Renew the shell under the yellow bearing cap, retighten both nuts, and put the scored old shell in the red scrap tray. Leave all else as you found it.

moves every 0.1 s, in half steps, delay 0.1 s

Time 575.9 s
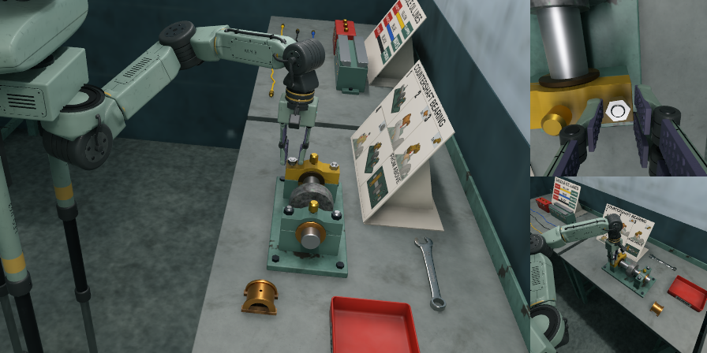C533 R529666527500600500407500537027e458625580

R500502500500620500500e510526502
R500500500500620500500e500502500
R500500500500620500500e500502500
R500498500500620500500e497494500
R500502500500620500500e500498500
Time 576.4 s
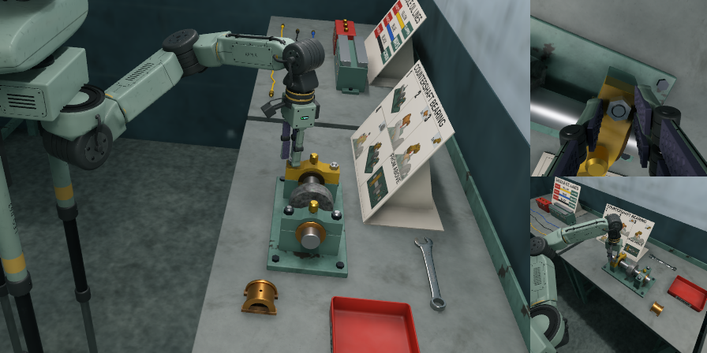C533 R529666527500600500489500599027e459628580

R500500500500622500500e503506500
R499500498500620500500e500500500
R500500500500620500500e500500500
R500498500502618499500e500498500
R500500500500620500500e502500499
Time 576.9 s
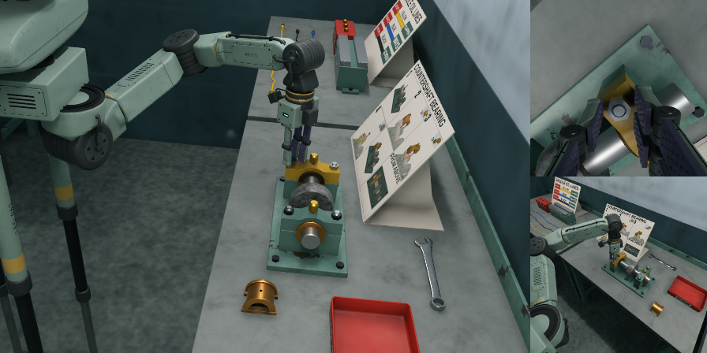C533 R529666527500600500583500556027e459628580

R500500500500620500500e503506500
R500500500500622500500e497496500
R500500500500622500500e502500499
R500500500500618500500e500502500
R500502500500622500500e498498501
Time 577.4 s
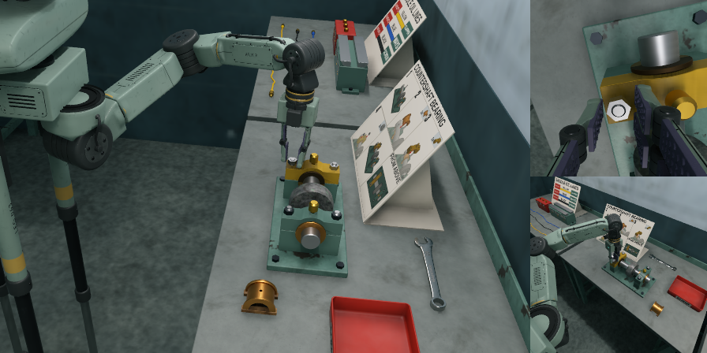C533 R529666527500600500589500455027e460628580

R500500500500622500500e498500501
R500498500500620500500e497496500
R500500500500612500500e499496498
R501500502500574500500
R500500500500530500500
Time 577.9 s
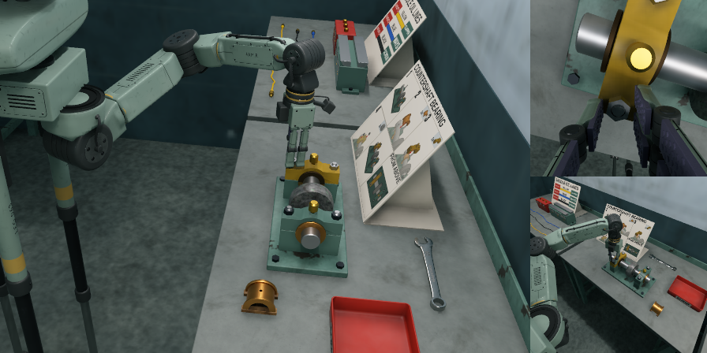C533 R529666527500600500507500400027e459628580

hold
hold
R500500500500496500482
R500500500500492500500
R500500500500484500500
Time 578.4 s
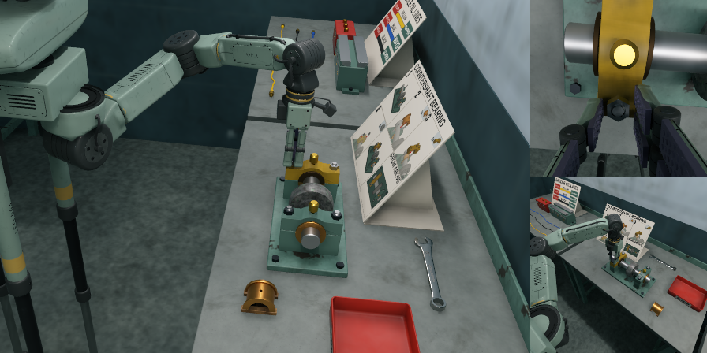C533 R529666527500600500503500400026e460628580

R500500500500470500500
R500500500500436500500e492482499
R500500500500404500500e486466496
R500500500500384500500
R500500500500382500500e485464494
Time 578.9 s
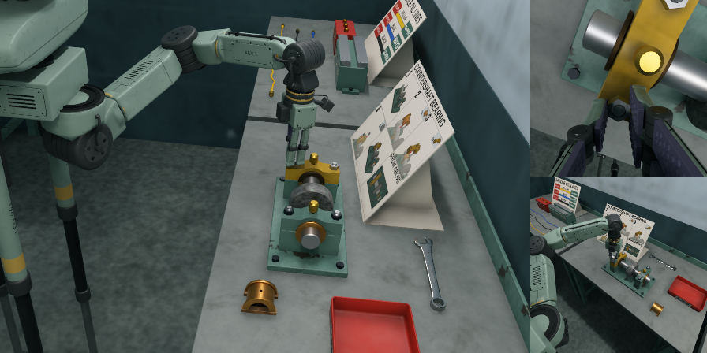C533 R529666527500600500554500416018e457623579

R500500500500382500500e489476496
R500500500500380500500e496490498
R500500500500380500500
R500500500500382500500e500500500
R500500500500380500500
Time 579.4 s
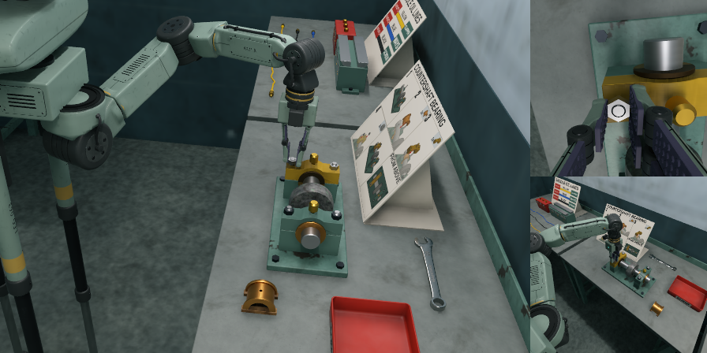C533 R529666527500600500600500506018e456619579

R500500500500380500500e501506502
R500500500500382500500
R500500500500380500500e503504500
R499500498500380500500
R499500498500382500500e503506500
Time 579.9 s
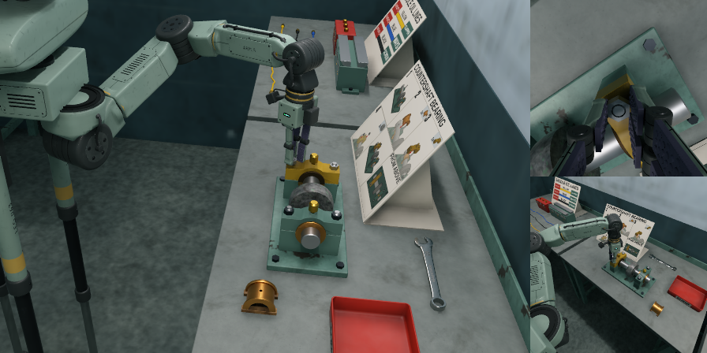C533 R529666527500600500543500590018e456619579

R499500498500380500500
R500500500500382500500e503502500
R499500498500382500500
R499500498498382501500e503504500
R499500498498380501500e503506500
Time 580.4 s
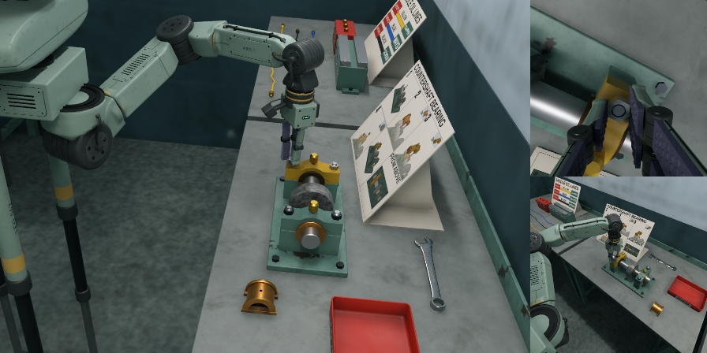C533 R529666527500600501443500582018e456618578

R499500498500380500500
R499500498500382500500e500500500
R499500498500380500500
R499500498498380501500e500502500
R499500498500388500500
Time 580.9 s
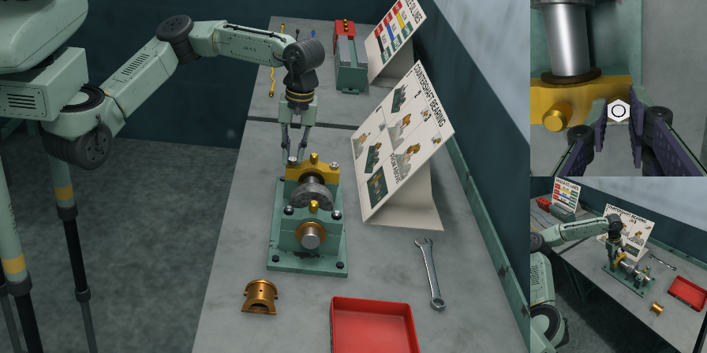C533 R529666527500600501401500490018e456618578

R499500498500428500500e500500500
R499500498500472500500
hold
hold
R500500500500506500514
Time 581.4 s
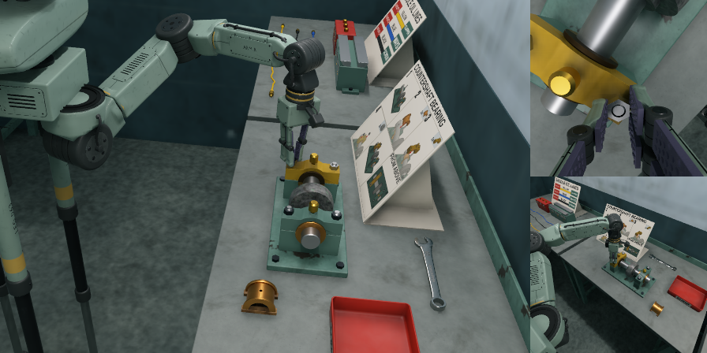C533 R529666527500600501414500449018e456618578

R500500500498520501509
R500500500498558501500
R500500500500596500500e509528508
R502500499499618498500
R500500500500622500500e514536507
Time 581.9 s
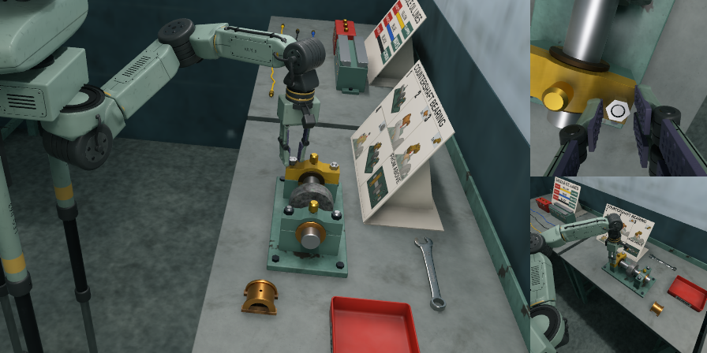C533 R529666527500600500400500495027e458623579

R500502500500620500500e512532505
R500502500500622500500e505518503
R500500500500620500500e500502500
R500500500500622500500e503506500
R500500500500620500500e500498500
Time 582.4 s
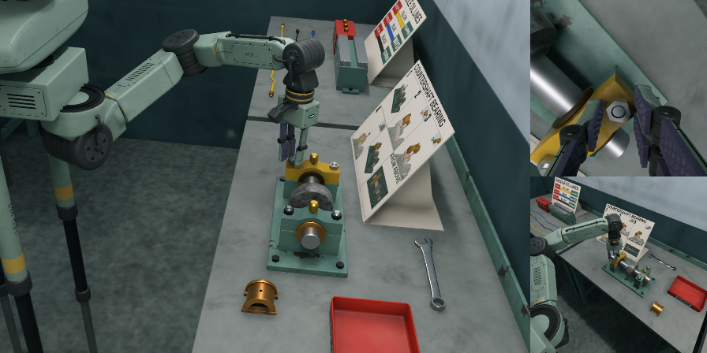C533 R529666527500600500448500586027e459628580

R500500500500620500500e500498500
R500500500500622500500e498502501
R500500500500620500500e497496500
R500500500500620500500e500502500
R500498500500620500500e500500500
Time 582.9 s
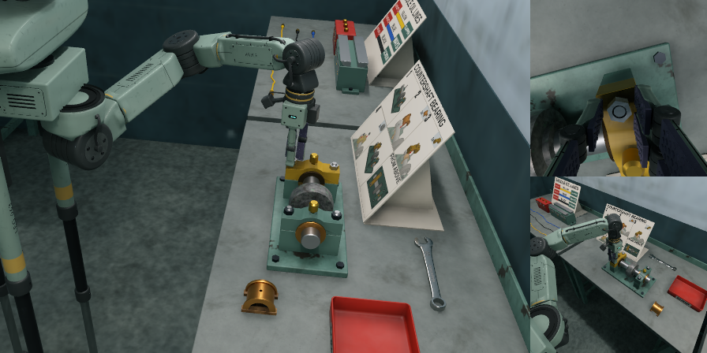C533 R529666527500600500551500586027e459627580

R500500500500622500500e500500500
R500500500500620500500e503506500
R500500500500620500500e500500500
R500500500500622500500e500500500
R500500500500622500500e498500501
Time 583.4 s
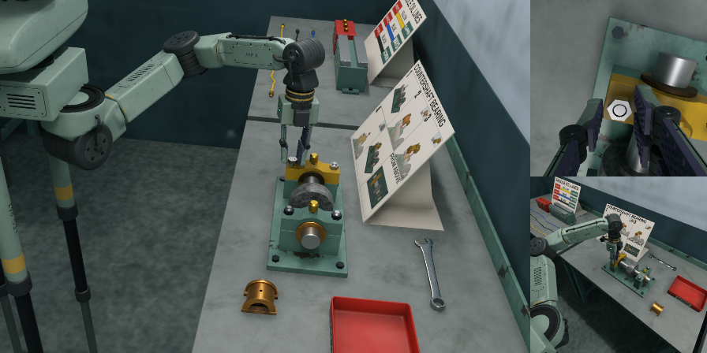C533 R529666527500600500600500495027e459628580

R500502500500620500500e500500500
R500500500500620500500e500500500
R500500500500620500500e493490501
R500500500499622498500e500500500
R500500500500612500500
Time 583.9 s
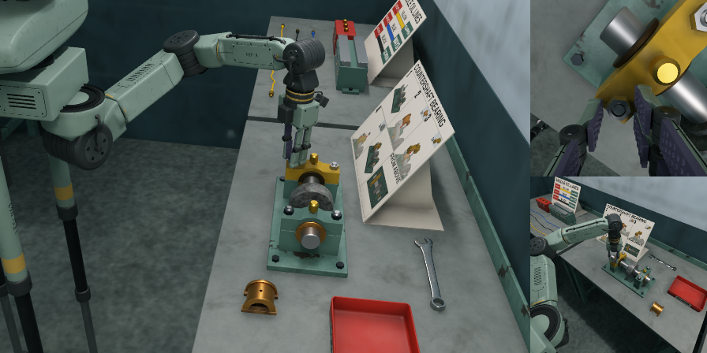C533 R529666527500600500544500410027e459627580

R500500500500576500500
hold
hold
hold
R500500500500500500482
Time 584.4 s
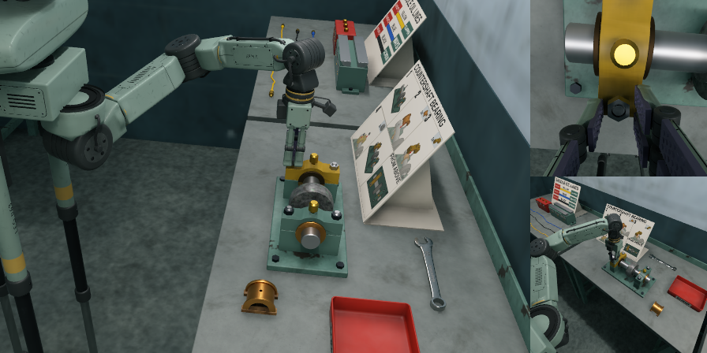C533 R529666527500600500501500400027e460631580

hold
R500500500
hold
hold
hold
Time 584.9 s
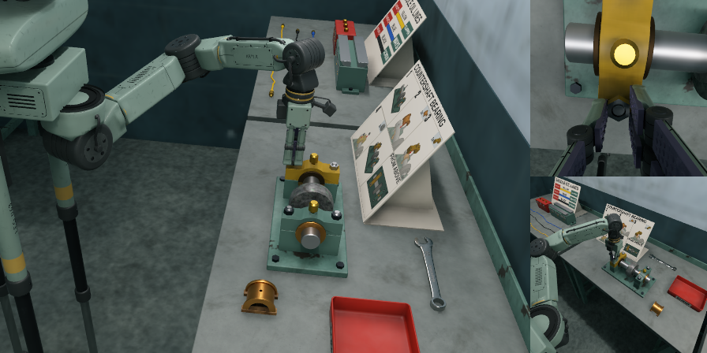C533 R529666527500600500501500400018e460631580

R500500500500474500500e494486499
R500500500500430500500
R500500500500396500500e487470497
R500500500500384500500e486466496
R500500500500384500500e485464494
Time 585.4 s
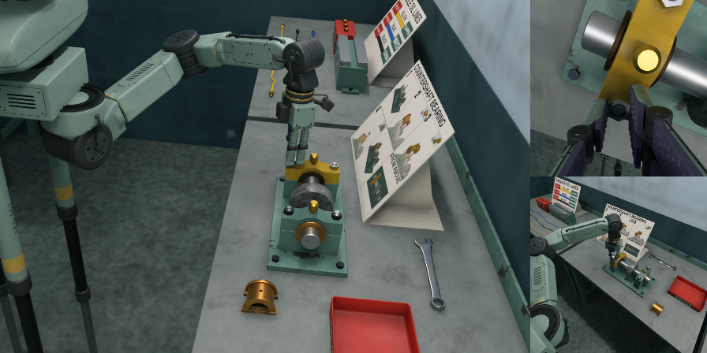C533 R529666527500600500551500414018e458625580

R500500500500384500500
R500500500500386500500e486464493
R500500500500386500500e495484497
R500500500500382500500
R500500500500384500500e501506502
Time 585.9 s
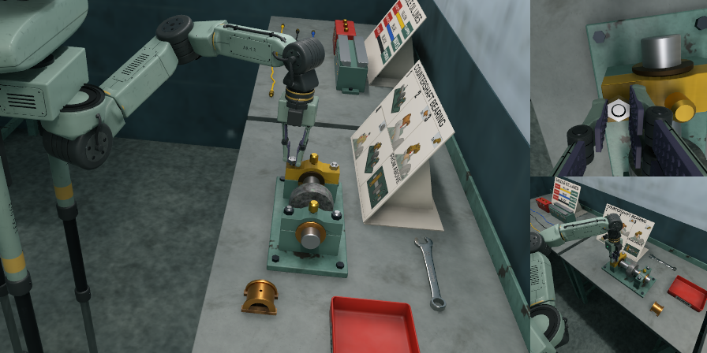C533 R529666527500600500600500500018e456619579

R500500500500382500500
R500500500500384500500e497496500
R500500500500382500500e500500500
R500500500500386500500e501504502
R500500500500382500500e501504502
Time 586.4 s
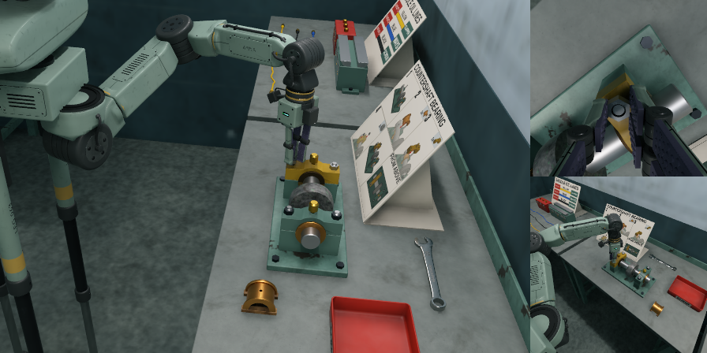C533 R529666527500600500550500587018e456619579

R499500498500382500500
R499500498500382500500e500502500
R499500498500384500500
R499500498498384501500e504508502
R499500498500384500500
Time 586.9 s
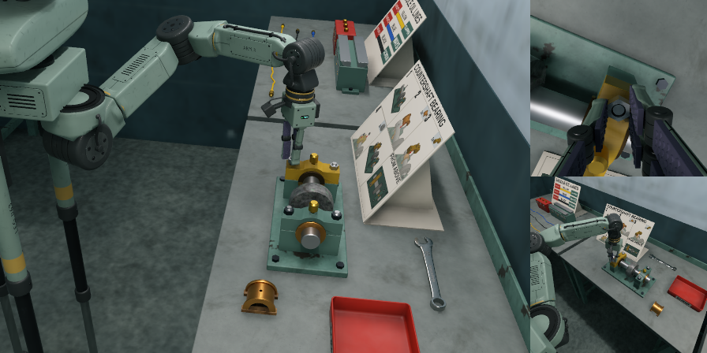C533 R529666527500600501450500586018e456619578

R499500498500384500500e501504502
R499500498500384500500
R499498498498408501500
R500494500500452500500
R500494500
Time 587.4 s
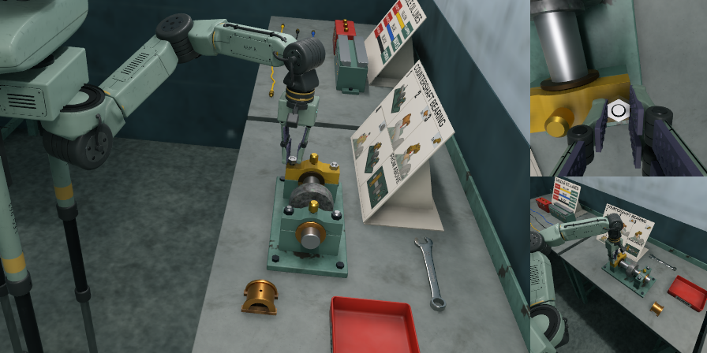C533 R529666527499600500401499512018e455617578

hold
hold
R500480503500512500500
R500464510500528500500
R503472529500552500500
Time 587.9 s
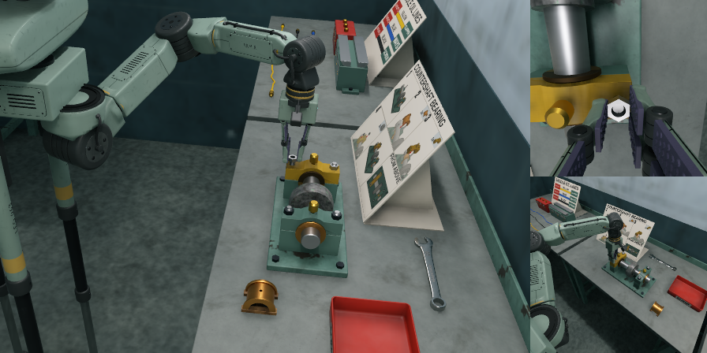C533 R529662528500600501401500516018e455616577

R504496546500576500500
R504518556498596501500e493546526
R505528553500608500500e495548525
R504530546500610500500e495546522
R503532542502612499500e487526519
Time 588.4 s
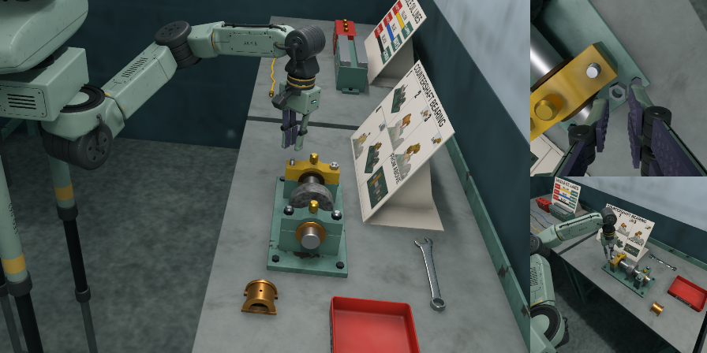C533 R530664539500600500440500580011e454627583

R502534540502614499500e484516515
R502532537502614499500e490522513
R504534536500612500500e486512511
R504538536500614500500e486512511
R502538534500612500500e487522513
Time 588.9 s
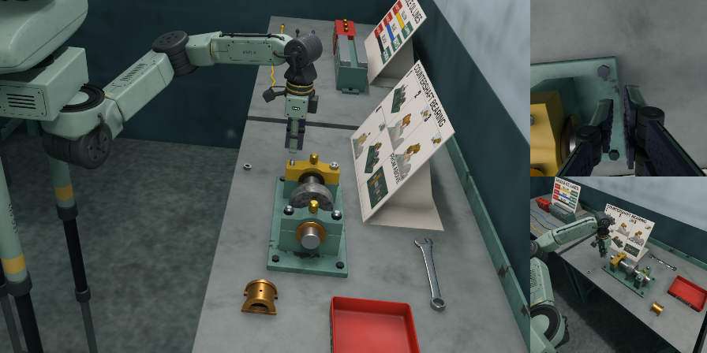C533 R531673549500600500535500594009e450631587

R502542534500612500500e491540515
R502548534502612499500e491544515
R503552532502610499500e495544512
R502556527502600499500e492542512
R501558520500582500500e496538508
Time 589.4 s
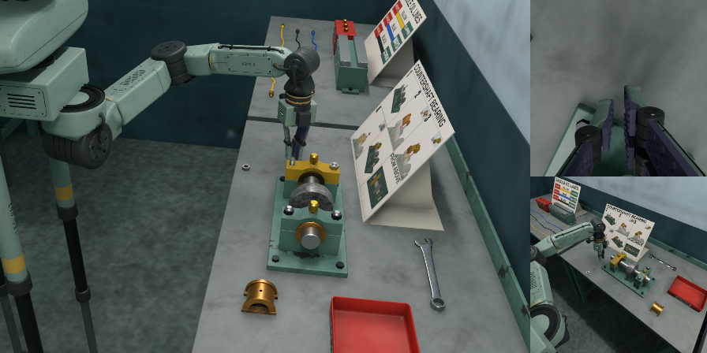C533 R531685558500600500598500522009e448642590

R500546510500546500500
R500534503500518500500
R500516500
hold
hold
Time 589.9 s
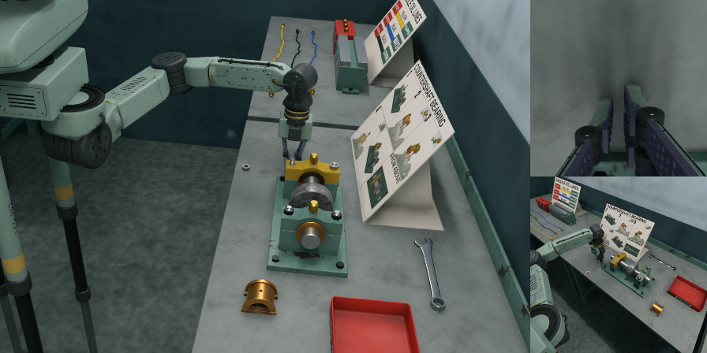C533 R531694560500600499600500493009e448647591

R497478500502502499521
R486458499500504500500
R453448500500510500500e460458512
R416456502500518500500e427448521
R386466503500524500500e398464530
